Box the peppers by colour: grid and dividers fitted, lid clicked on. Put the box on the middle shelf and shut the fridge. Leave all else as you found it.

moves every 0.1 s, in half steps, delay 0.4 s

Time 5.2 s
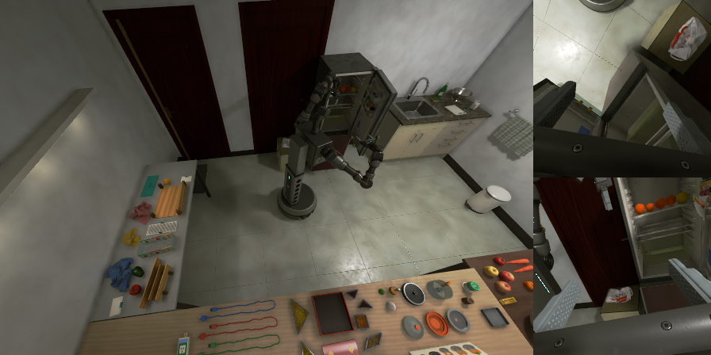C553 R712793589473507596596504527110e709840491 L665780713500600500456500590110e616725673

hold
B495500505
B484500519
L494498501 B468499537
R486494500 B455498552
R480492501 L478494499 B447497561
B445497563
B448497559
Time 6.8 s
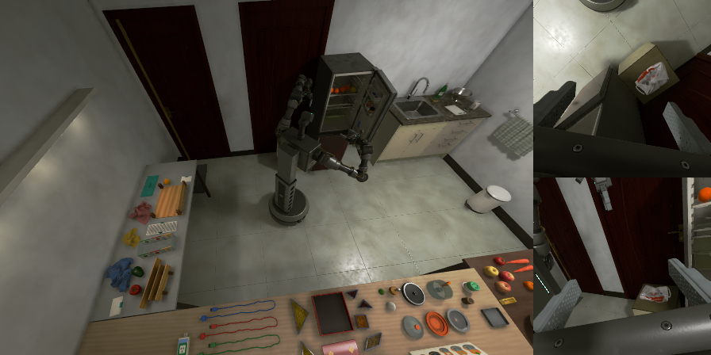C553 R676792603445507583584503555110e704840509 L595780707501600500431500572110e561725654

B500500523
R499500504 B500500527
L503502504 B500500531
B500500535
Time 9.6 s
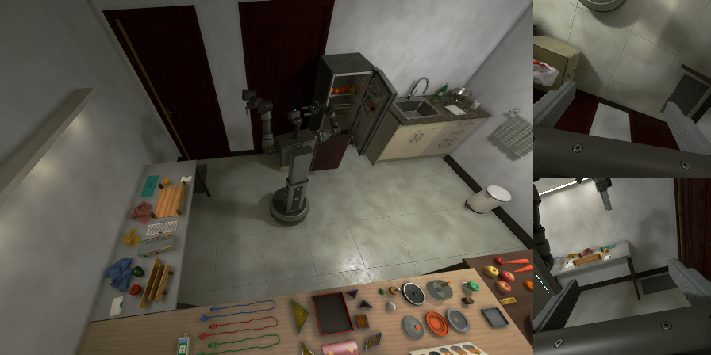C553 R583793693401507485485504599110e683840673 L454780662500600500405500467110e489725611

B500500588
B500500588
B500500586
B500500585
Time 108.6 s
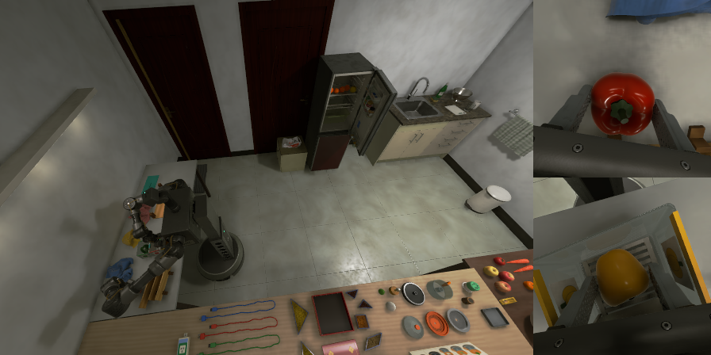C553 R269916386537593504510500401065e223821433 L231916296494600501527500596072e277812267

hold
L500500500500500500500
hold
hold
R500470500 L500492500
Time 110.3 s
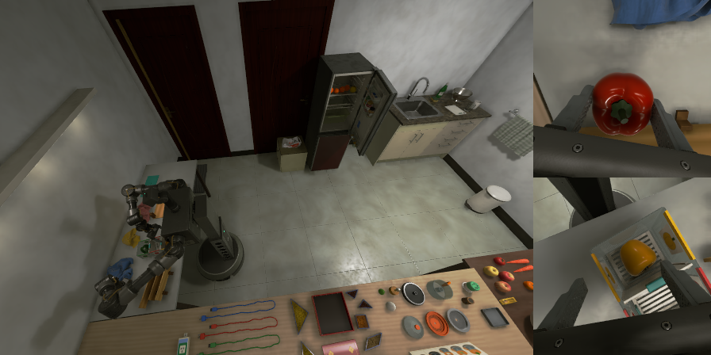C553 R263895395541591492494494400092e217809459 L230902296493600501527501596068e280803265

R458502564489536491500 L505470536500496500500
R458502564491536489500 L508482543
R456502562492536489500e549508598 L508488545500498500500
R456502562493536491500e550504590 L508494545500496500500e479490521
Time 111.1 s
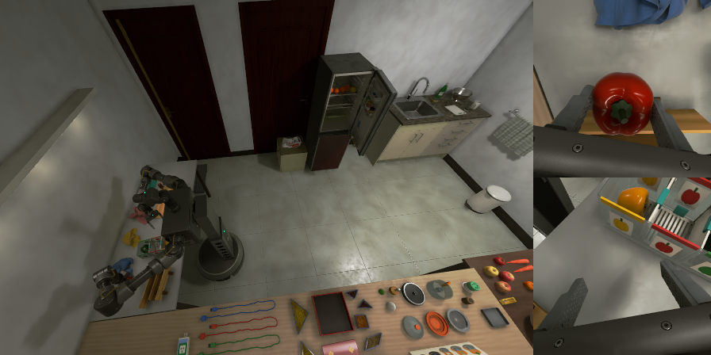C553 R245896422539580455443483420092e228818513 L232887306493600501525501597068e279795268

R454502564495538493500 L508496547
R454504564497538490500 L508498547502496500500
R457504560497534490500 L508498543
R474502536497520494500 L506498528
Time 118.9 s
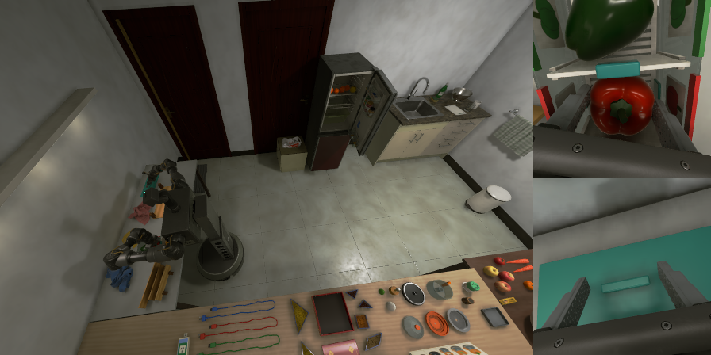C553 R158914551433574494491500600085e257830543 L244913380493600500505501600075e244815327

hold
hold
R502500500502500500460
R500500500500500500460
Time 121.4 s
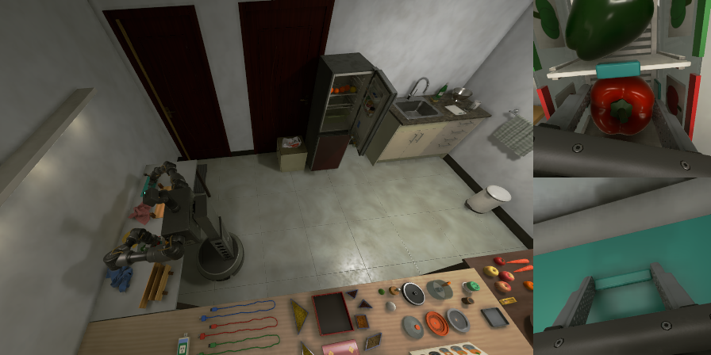C553 R158921552433574494491500600069e256835541 L244913380493600500505501600075e244815327

R524414449500486500500 L500450500
R536450421500480500500 L500450498
R544480402500474500500 L502452498502498500535
R548494391500470500500 L503458492508498499500
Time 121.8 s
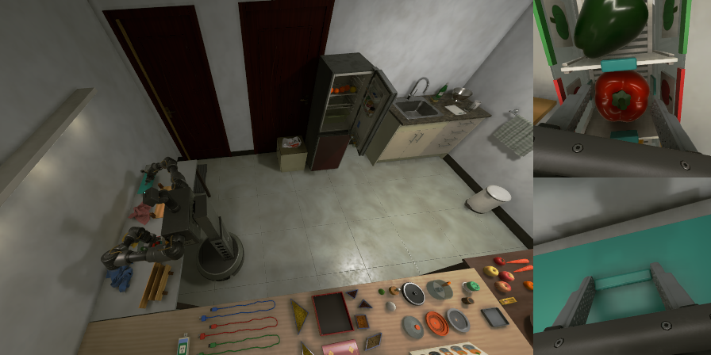C553 R158904551433574494491500600069e261825547 L244906380493600500505501600075e244809326

R550498391498470500500 L504468485514498500500
R550498389498470500500 L507480477518496502500
R550498387498470500500 L509486475520496501500
R550498391500468500500 L507488475520496499500
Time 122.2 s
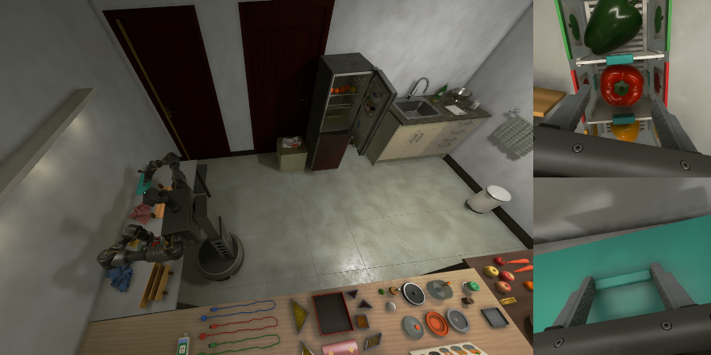C553 R165892536435574486478499598069e269818552 L244895380493600500505500600078e245801325

R551498393500468498500 L505490477520496499500e528506422
R551498395500468498500e487496496 L505490479520494501500
R551498393498468500500 L507488479520494501500
R552496390498468500500 L509488477520496501500
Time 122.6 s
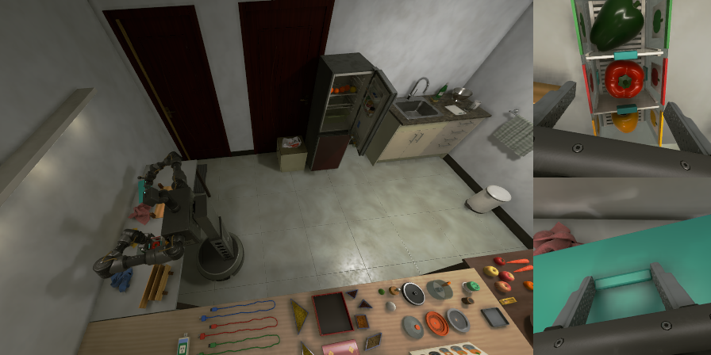C553 R176892513439574472458500591069e273817554 L246890376492599512502488599110e249800311

R554500392500468500500 L507488477522496501500
R551498395500468500500 L507488477522496499500
R551496393500466500500 L507488477520496499500
R553496394500466498500 L507488477520496501500
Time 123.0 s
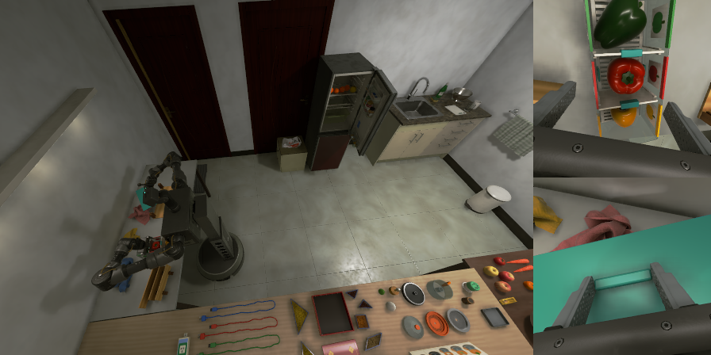C553 R187891491447574459438500578069e271817553 L247888371490596526499473596110e255802295

R553498396500468498500e452504472 L505488477520494501500
R553498394498468500500e447506465 L507488477520494499500
R553496394498468500500e442506457 L507486479520496499500
R555498396500468500500e439510451 L505486479522496501500
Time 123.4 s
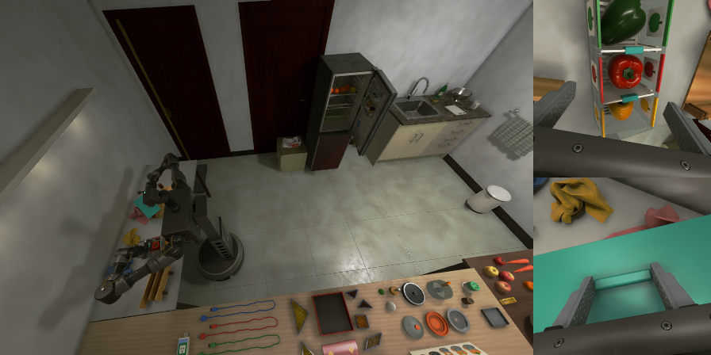C553 R198891468459574447421499561069e265819550 L249885366489591541496459591110e265807279

R553498396500468500500e434506442 L507488477522496501500
R553498396500468500500 L507488475520496501500
R553496396500468500500 L507486477520496501500
R555496396500470500500 L505486477520494501500
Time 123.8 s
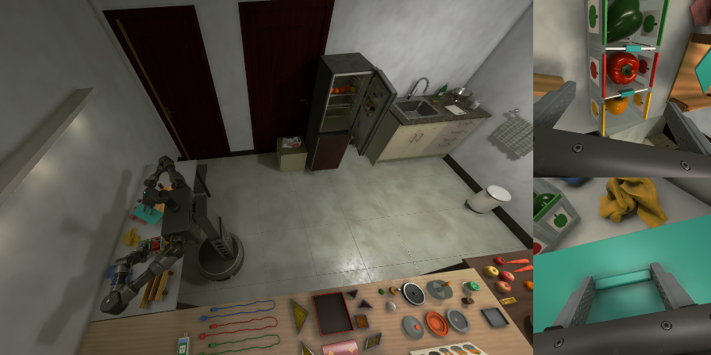C553 R210891445473574439409500541069e253820542 L250882361487584553493446584110e277811267

R554498400500470498500 L505486477520494501500
R553498398500470498500 L507486477522496499500
R551496399500472500500e444506398 L507484475522496499500
R553496398498472500500e450500396 L507486475520496501500
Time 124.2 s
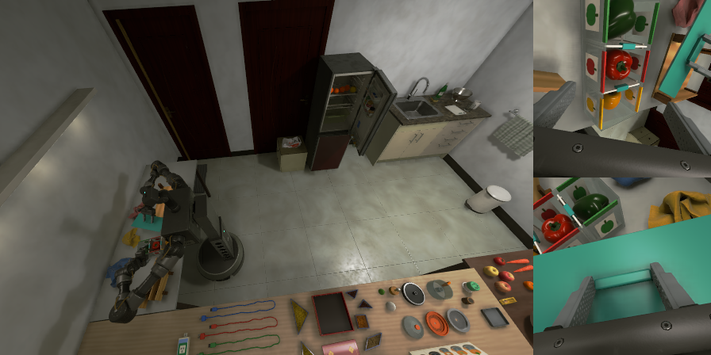C553 R221890423488575434402500518069e239822528 L251879357484574565491433574110e291816257

R552496400498472500500 L507486475520496501500
R549498409500474500500 L505486479518496500500
R544502420500478500500 L506488481516496500500
R526514450500486500500 L504490485514496500500
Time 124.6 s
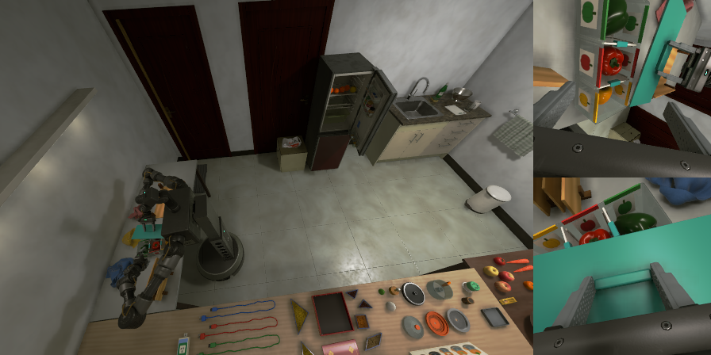C553 R231890404501575434400500499069e227824508 L252877352482565574489424564110e304819251

R511528478 L504492487510498501500
R502522498
hold
hold
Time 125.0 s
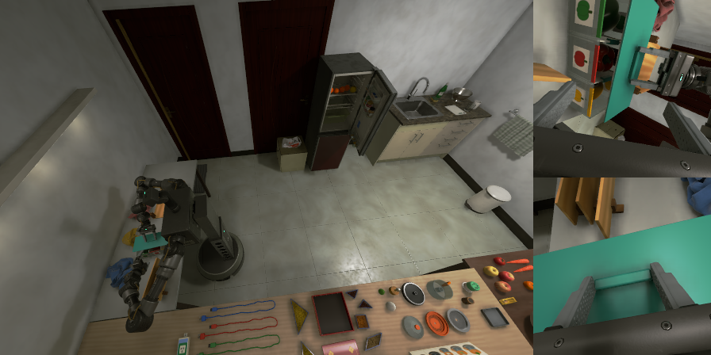C553 R243890381515575435403500477069e219825486 L254874347479552582488415551110e315821248

hold
hold
hold
R506506499494498497500
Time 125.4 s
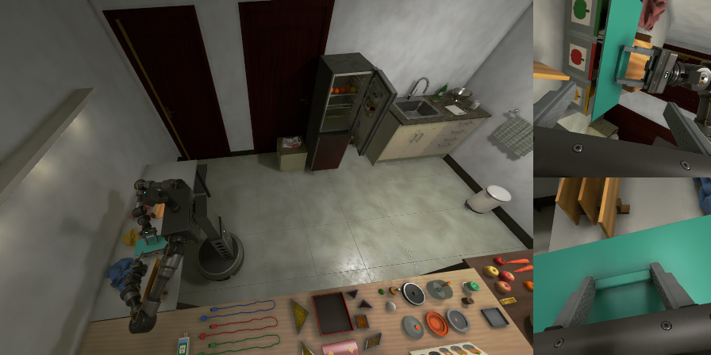C553 R245894379517575436403500475069e219828482 L254872345478549585488413547110e318821248

R510514497489498493500
R506518497491500495500
R500514498 L500500500
R494508499
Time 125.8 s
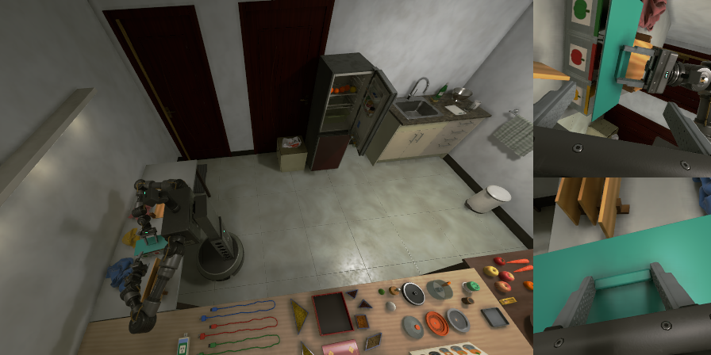C553 R245894379517575436403500475069e219828483 L254873345478549585488413547110e318821248

R488504500500500502500
R489504506
R491504511500500502500
R496506513503500504500
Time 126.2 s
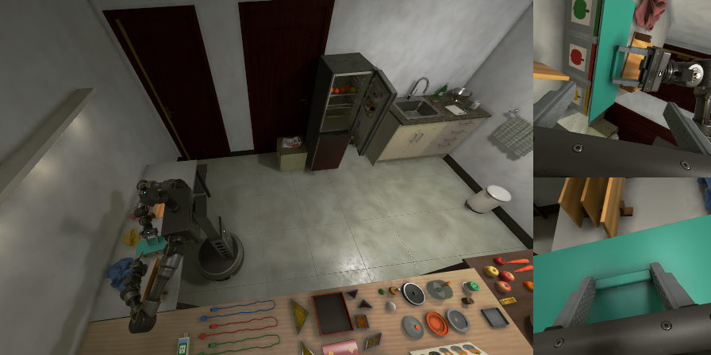C553 R246897378520571432403502474069e221834485 L254873345478549584488413547110e318821248

R497508508506500503500
R499514504
R500518502502500500500
R500524502
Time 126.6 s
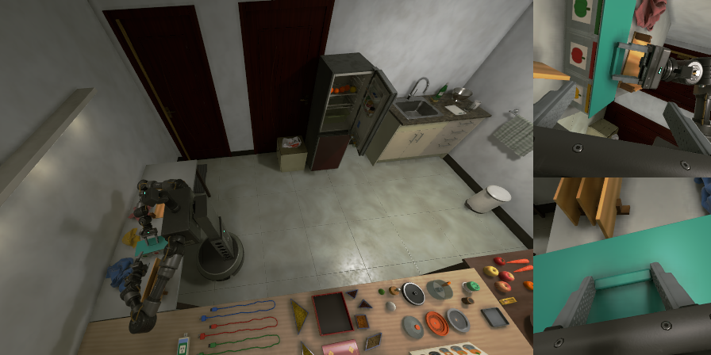C553 R244898378519571432403501474069e221834486 L254873345478549584488413547110e318821248

R500532502
R500532502
R500530502
R500516502
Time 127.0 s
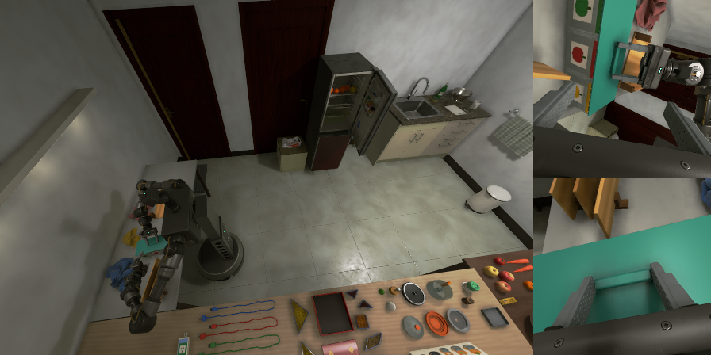C553 R244899380518574435403500474069e220833485 L255873345478549585488413547110e318821248

R500502502
R500498502
Re497490492
hold
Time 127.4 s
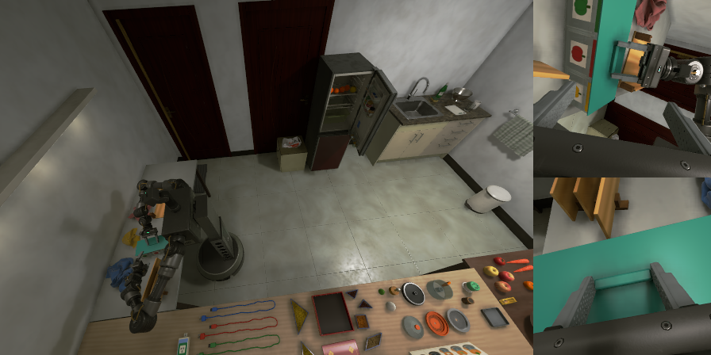C553 R244899379518573434403500474069e221833485 L255872345478549584488413547110e318821248

hold
R498494512492500499500
R495488523481500496500
R492484531471500492500
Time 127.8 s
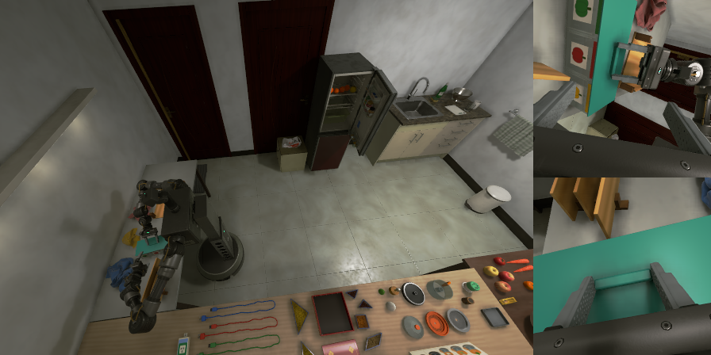C553 R244899379518573434403500474069e221833485 L254873345478549585487413547110e318821248

R492484535466500490500
R491486538464502491500
R491488538464502491500 L499502504
R491492538464502491500 L493512521496498499500
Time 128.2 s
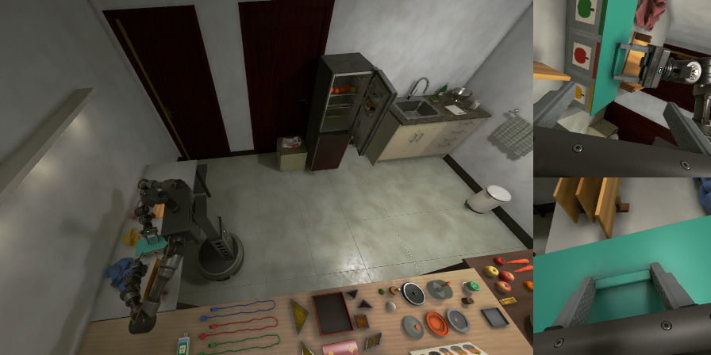C553 R243898381519569430404500474069e222835490 L254873344478548585488413547110e318821248

R489494538466502490500 L486522546488498498500
R489496538464502491500 L479534569481500494500
R489498538466502490500 L474540582479500495500e387510545
R490500534473502491500 L476542578481500496500e394512550
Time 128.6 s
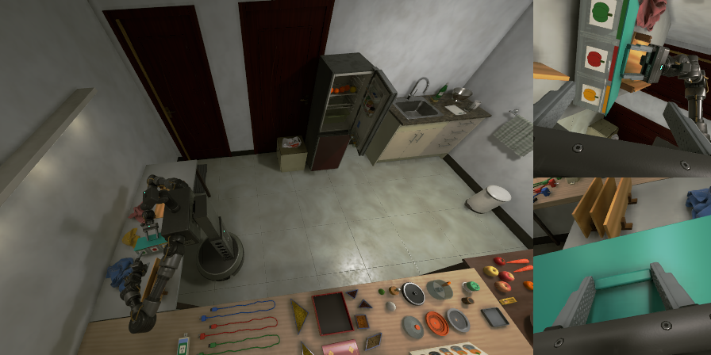C553 R242895389524548415404500473069e231843508 L254873345478549584488413547110e318821248

R493502525479504495500 L481540567488500498500e412516550
R496500515490504497500 L487540554494498497500
L488540548
L489536542498500500500
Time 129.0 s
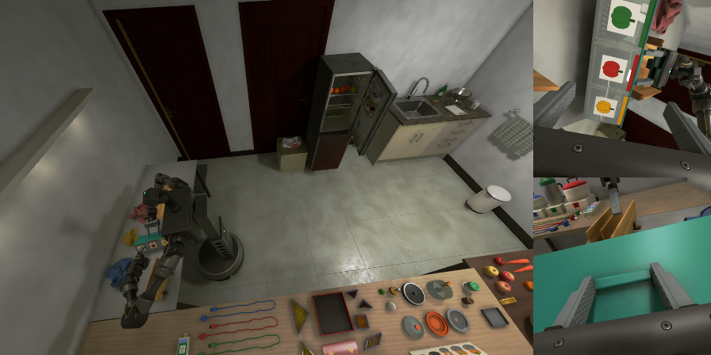C553 R240894396526526407404500473069e240850517 L251878356479557579485418555110e300824254

L491530536
L495516521
hold
hold
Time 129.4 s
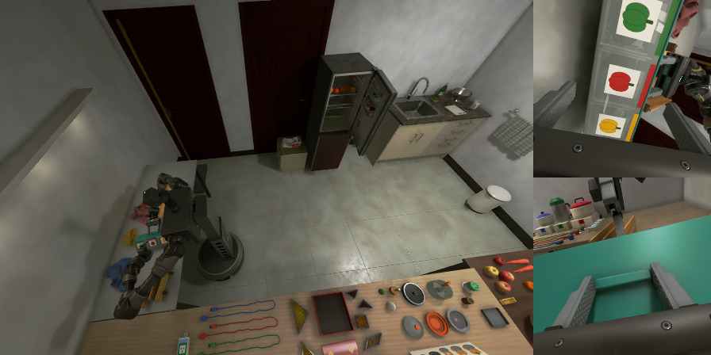C553 R238895400526513404403500474069e244853520 L246887370480564574483423561110e285829263

hold
L500500500
hold
R500500500
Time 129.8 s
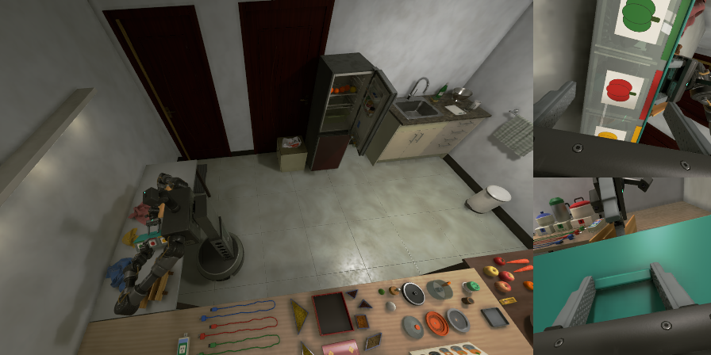C553 R238895400526513404403500474069e244853520 L245892376480564574483423562110e280832267

hold
hold
L499508508502500502500
L496516515504500501500
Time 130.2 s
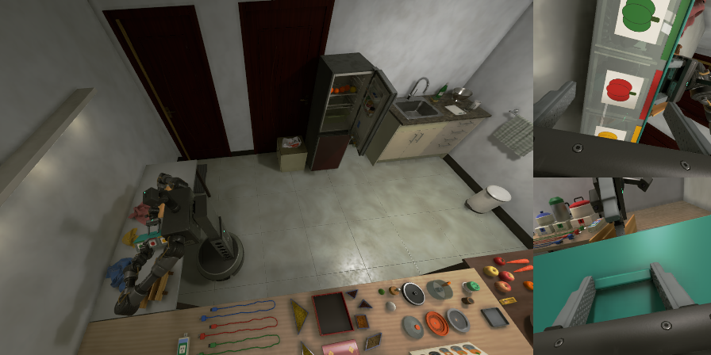C553 R238894400526513404403500474069e243853520 L245892376480564574483423562110e280832267

R500500500498500498500 L495520521504500501500
L495518523
L495520525
L493522527
L493522527
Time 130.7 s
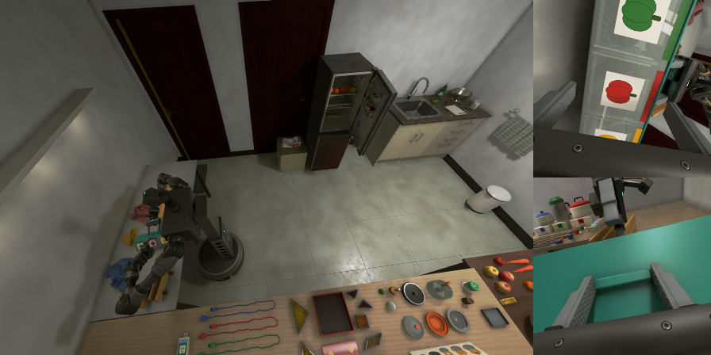C553 R238894400526513404403500474069e243853520 L244894377480563575484422561110e280835268

L493520525
L496512515
hold
hold
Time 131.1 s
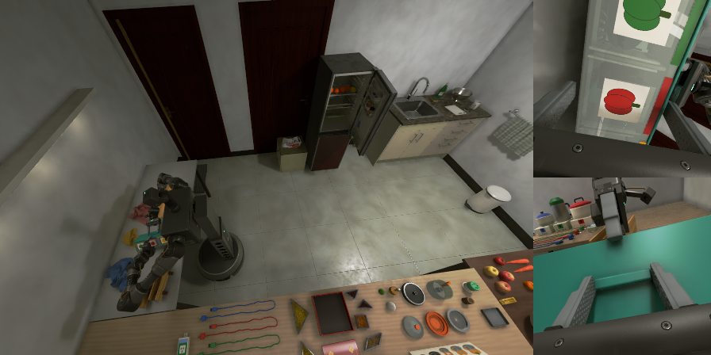C553 R238895400526513404403500474069e244853520 L243898383479562576484422560110e277839272

hold
hold
L500502500500502500493
hold
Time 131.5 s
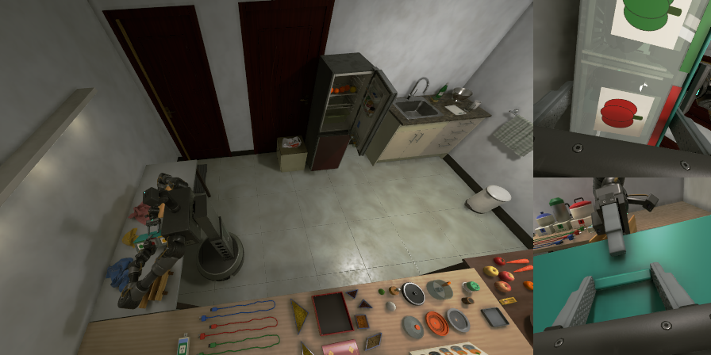C553 R238895400526513404403500474069e244853520 L242901386479562576484422560110e275842275

L500502502
L498502502502500500493
L498502502
L498504502500500500493
hold
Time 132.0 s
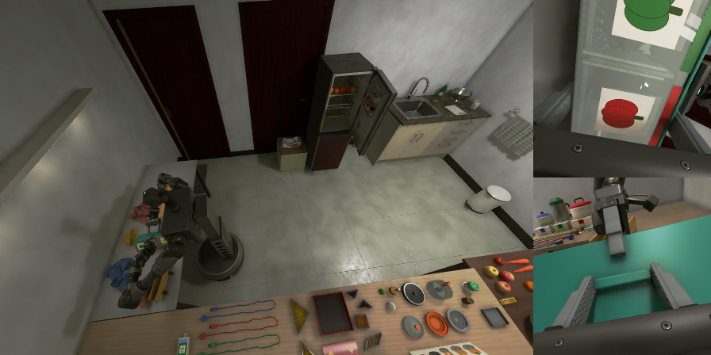C553 R238895400526513404403500474069e244853520 L242901386480562576485422560103e275842275

hold
hold
R500500500500500500516
hold
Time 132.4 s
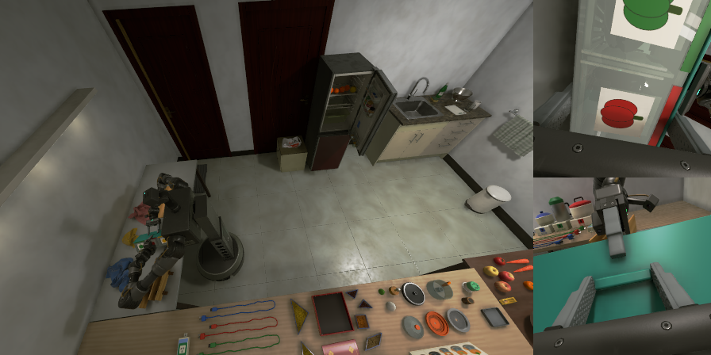C553 R238894400526513404403500474069e243853520 L242901386480562576485421560100e275842276

hold
hold
hold
hold
hold
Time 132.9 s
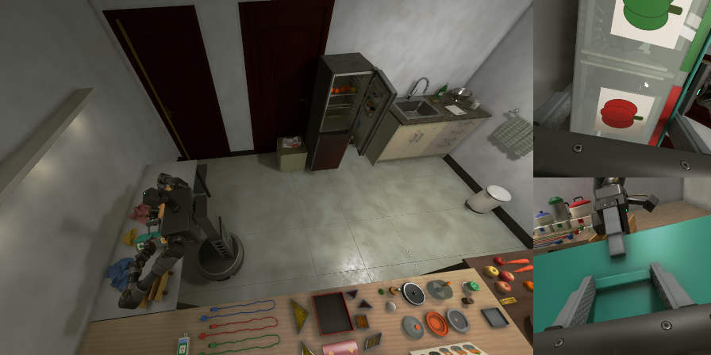C553 R239894400526514404403500474073e243853520 L242901386480561576485421559100e275843276

hold
L500502502
R500494500e496488497 L500496502e496488503
R500480500e496476497 L500482502e496476503
R500466500e498466498 L500466502e496462503
R502456500e500460500 L500446502e500456498
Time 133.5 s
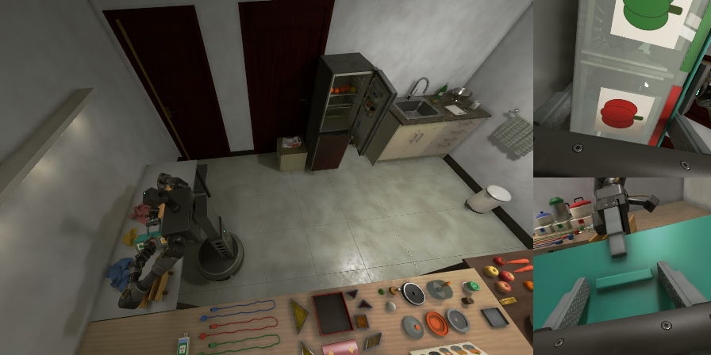C553 R238895400526513404403500474085e244853520 L242901386479561576485421559100e275843275

R502446500e500454502 L502436502e503452494
R502450500e500454502 L502442500e505456493
R502456500e500458500 L500450500504500501500e505460495
R502460500e500460498 L500456500e505464495
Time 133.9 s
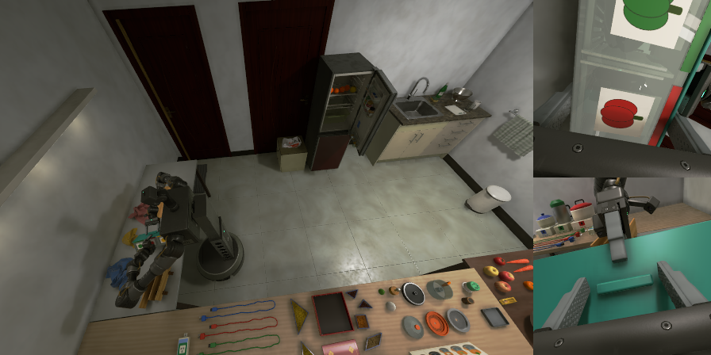C553 R238890400526513404403500474085e243848520 L242897386481563575484423561100e274838276

R500458500e500460500 L500454500e505462495
R500460502e500460498 L502456500e505462495
R502462502e500462498 L504456499e505462495
R502460500e500460498 L502452500e505462495
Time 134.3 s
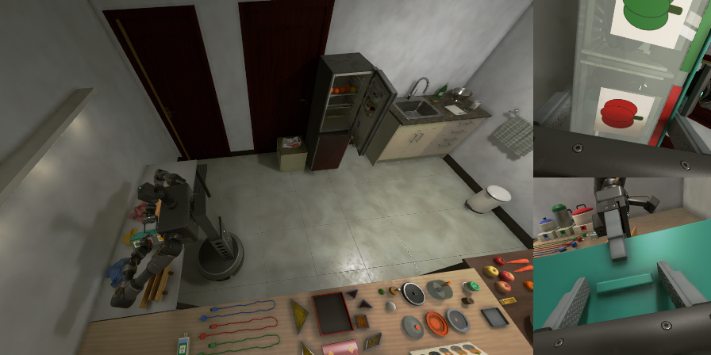C553 R238880400525513404403500474085e243839520 L242888386480563575484422561100e274828276

R502460500e500460498 L500452500e505462495
R502458500e500460498 L500454500e505462495
R502458500e500460500 L502456500e505462495
R502460500e500462498 L502456500e505462495
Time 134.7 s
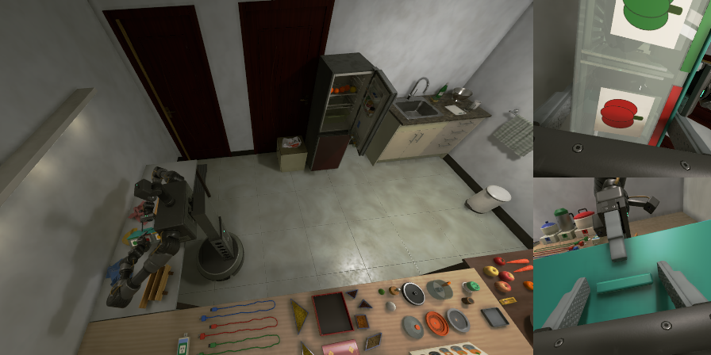C553 R238871400526513404403500474085e243830520 L242878386480563575484422561100e274819276

R502462502e500462498 L502454500e505462495
R502468502e500464498 L502460500e506466497
R502478500e501472496 L502472500e508476497
R502490500e501488496
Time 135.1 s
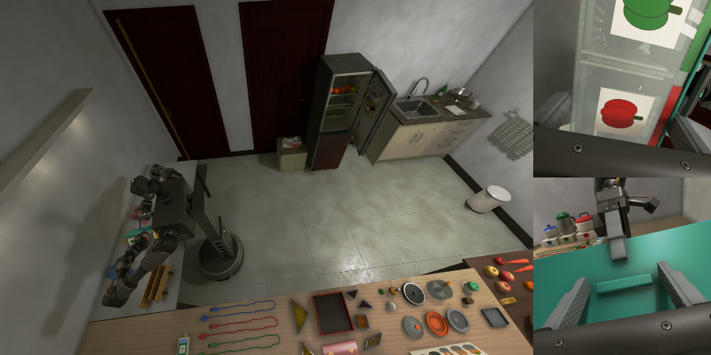C553 R238862400526513404403500474085e243821520 L242870386480563575484422561100e274811276

Re500498498
hold
R500498500
hold
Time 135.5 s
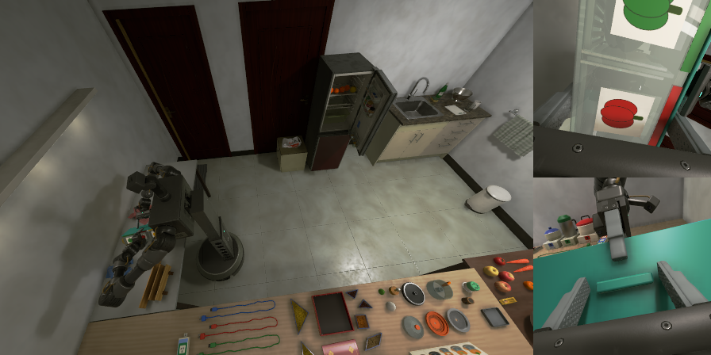C553 R238856400526513404403500474085e243814520 L242864386480563575484422561100e274803276

L502492500
hold
R502498502
R497488523 L503494492506500501500
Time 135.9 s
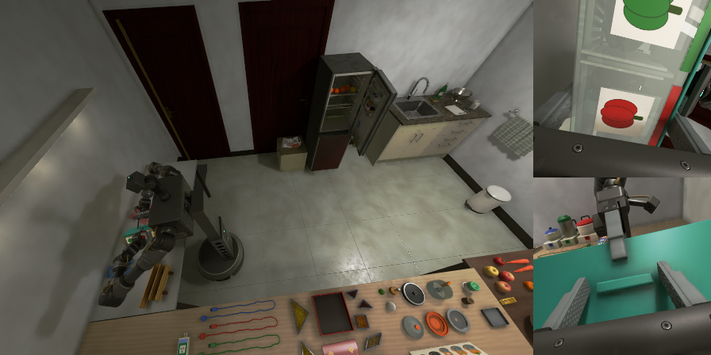C553 R238856400526513404403500474085e243814519 L242864386480563575484422561100e274803276

R488476550 L504496481508498503500
R482466575 L506498471511498505500
R480458591498500500525 L509500462515498506500
R471450588496506499500 L508502455517498506500
R463444575494514499500 L508502451517498506500
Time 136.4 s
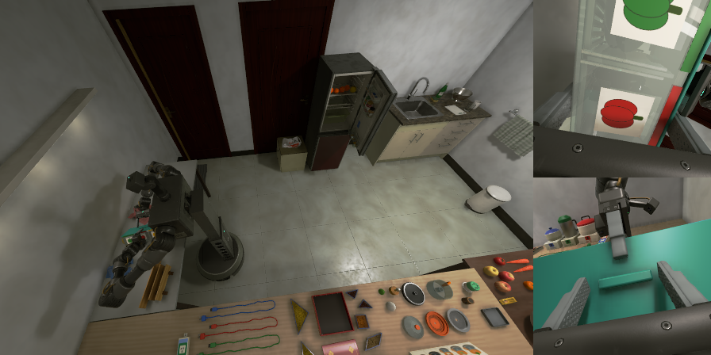C553 R237855403525513404403500474085e244813521 L242864385480562576484421559100e275803276

R457446544490524499500 L507502449517498506500
R455454512488532498500 L509502446519498506500
R457456492486536498500 L509502448519498506500
R456456490486538500500 L507502447519498506500
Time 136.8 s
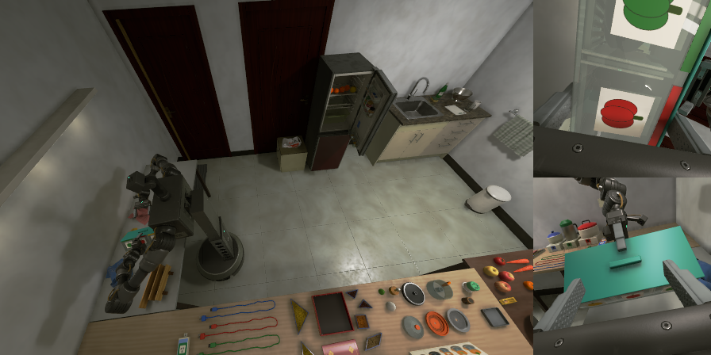C553 R231845421522511403403500478106e250803533 L243865377477554581486416552100e285806269

R457458492486538502500e511508505 L507502449519498506500e544500478
R457458494486538502500 L507502449519498506500
R457458494486536502500 L508504451519496506500
R457458494486536504500 L508504451517496506500
